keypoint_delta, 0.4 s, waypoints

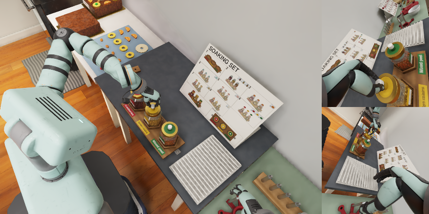R 256 692 78, 0 100 0, -9 0 100, 67, tips 13 0 104, 20 79 106, 6 79 106. L -19 746 483, 0 100 0, -100 0 1, 4, tips 14 -28 104, 13 -51 105, 6 -38 53. Base. Camera 1745, 2 84 54, 100 -2 0

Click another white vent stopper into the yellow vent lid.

R500500500500500496499500505t500500500i500500500m500501500 L499510500505500500496500501t503469485i506530484m500501501 B500500500
